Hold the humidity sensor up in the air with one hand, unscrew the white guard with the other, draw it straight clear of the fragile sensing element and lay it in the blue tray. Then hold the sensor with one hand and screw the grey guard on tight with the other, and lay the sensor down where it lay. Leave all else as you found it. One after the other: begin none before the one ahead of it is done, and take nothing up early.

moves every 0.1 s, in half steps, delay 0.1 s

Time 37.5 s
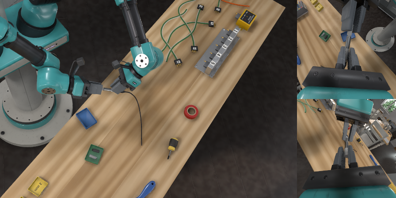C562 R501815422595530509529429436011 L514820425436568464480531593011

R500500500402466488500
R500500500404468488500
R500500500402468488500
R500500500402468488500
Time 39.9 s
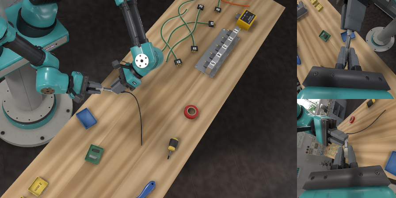C562 R500815422595530509488562423011 L514820425436568464481531593011

R500500500449482494500
R500500500
hold
hold
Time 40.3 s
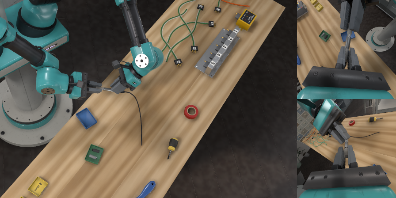C562 R500815422595530510502526404011 L514820425436568464481531593011

R497500500
R494498500
R489496499503502500500
R483496499506502500500
R479494497506502500500
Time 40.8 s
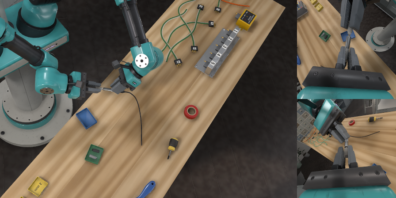C562 R499815422595530509501527404011 L514820425436568464481531593011

R476492497507502502500
R475490496514506501500
R475488496525514502500
R483486493544526504500
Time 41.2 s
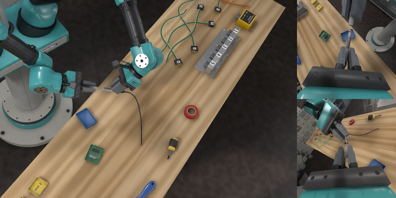C562 R494813421595530509498534406011 L513820425436568464481531593011

R492484491562538504500
R498488489576548502500
R501488489584552501500
R501490489588554497500
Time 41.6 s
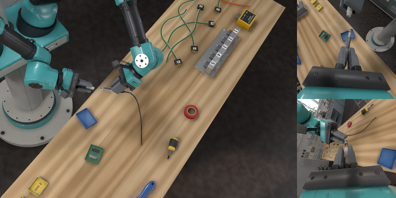C562 R491810419596529497476570433011 L513820425436568464481531593011

R499492490588552494500
R499496490587552493500
R499498490587554490500
R499502490584552487500
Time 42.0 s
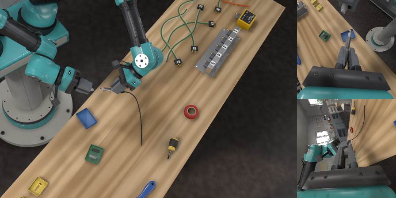C562 R491808417593532480468595504011 L513820425436568464481531593011

R501504492582552484500
R499506490580552482500
R499508490582552481500
R499512490582554478500
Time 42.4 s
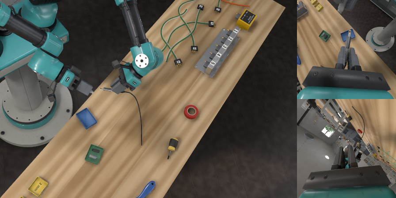C562 R491809415587537467495573568011 L514820425436568464481531593011

R499514493582556478500
R499516493582556475500
R498518491581558474500
R498522491581560474500
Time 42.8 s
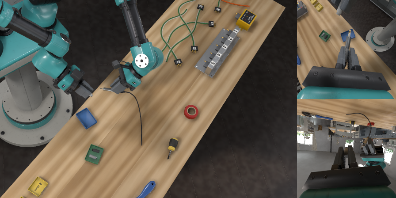C562 R491812413579545458538518591011 L513820425436568464481531593011

R498522491580562472500
R498524491578562471500
R498526494576562471500
R499528496574562472500
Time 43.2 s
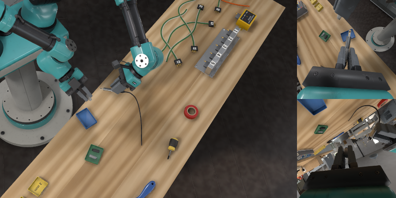C562 R490817411569555454571458556011 L513820425436568464481531593011

R498528494571564475500
R498530494571564475500
R499532496568566475500
R499534496567568476500
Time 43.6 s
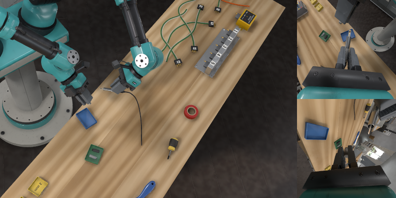C562 R490823410560566456569429487011 L513820425436568464481531593011

R499536496567568476500
R496538495564570476500
R497538497564572479500
R497538497562572480500
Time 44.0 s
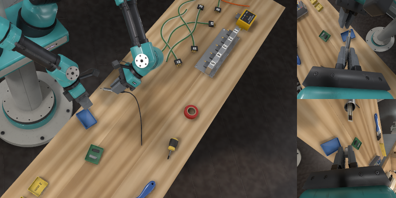C562 R489831410552576462531442425011 L513820425436568464481531593011

R499542496561574481500
R500544497558570484500
R499544498549562486500
R499544498535544491500
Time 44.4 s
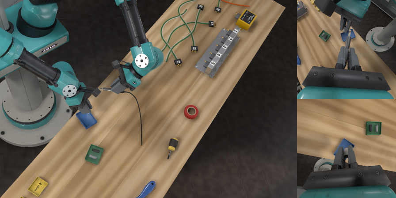C562 R489840409546584472475482405011 L514820425436568464481531593011

R500542500519524494500
R500532500507510499500
R498522501
R500510500500500500500
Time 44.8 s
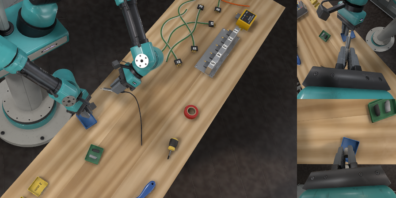C562 R489849409545586477454500411011 L514820425436568464481531593011

hold
hold
hold
R500504500
R501508502
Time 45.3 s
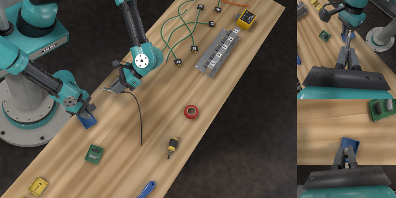C562 R489850409545586477453500411011 L513820425436568464481531593011

R501510502
R501510502
R500512500
R500512500
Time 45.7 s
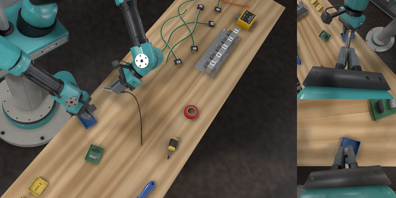C562 R489853409545586477454500411011 L513820425436568464481531593011

R500510500
R500508500
R500508500
R500508500
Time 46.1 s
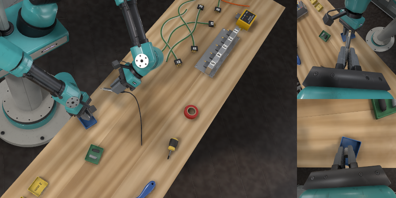C562 R489855409545586477454500411011 L513820425436568464481531593011

R500506500
R500506500
R500506500
R500508500
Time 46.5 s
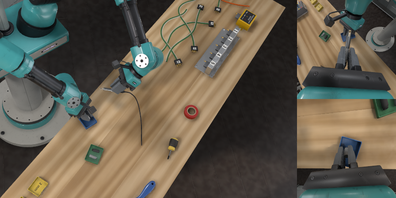C562 R489856409545586477454500411011 L514820425436568464481531593011

R500508500
R500506500
R500500500
hold
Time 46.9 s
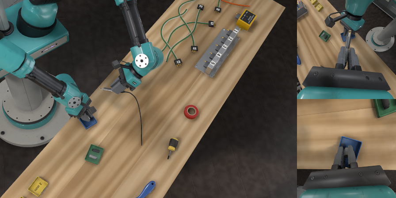C562 R489857409545586476454500411011 L513820425436568464481531593011

R500500500
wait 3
R500500500500500500510
R500500500500500500505
hold
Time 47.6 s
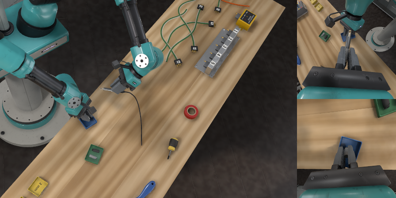C562 R489857409545586477454500411014 L514820425436568464481531593011

hold
hold
hold
R500496500
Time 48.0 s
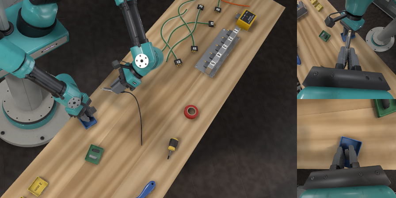C562 R489857409545586477454500411016 L513820425436568464481531593011

R500488500
R500476497
R504462489
R508456469498500501510
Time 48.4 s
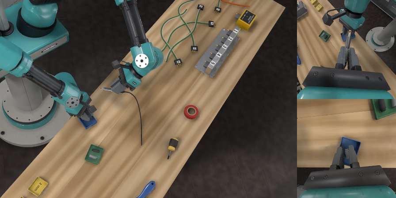C562 R489853408544586477454500411016 L514820425436568464481531593011

R515458439497500505500
R521466409498500507500
R525482392501498507500
R529494381502496506500
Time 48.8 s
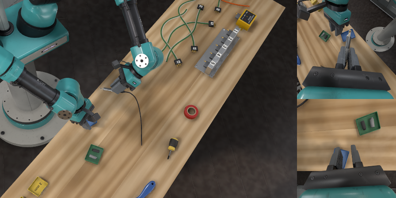C562 R493845394541588476454497411026 L513820425436568464481531593011

R530508383505494506500
R525518401507492505500
R517526426504492502500
R510526454502494499500
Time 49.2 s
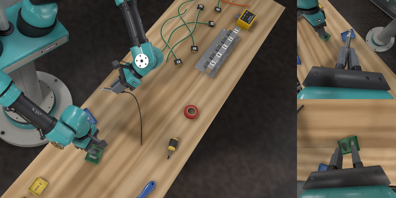C562 R498847370538591482458500409026 L513820425436568464481531593011

R504522478
R500512494500500500500
hold
R500502500
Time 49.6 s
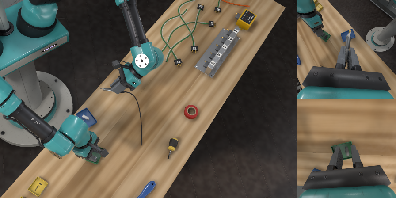C562 R499851366539591484460500408026 L514820425436568464481531593011

hold
R500500500
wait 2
R500504500500500500493
R500510503
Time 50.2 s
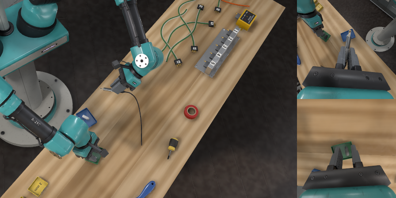C562 R499851366539591483460500408026 L514820425436568464481531593011

R500516503
R500520503500500500496
R500522503
R500522503
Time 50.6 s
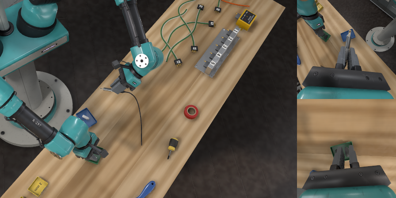C562 R499854367539591483460500408015 L513820425436568464481531593011

R498520501
R500514500
R500510500
R500506500
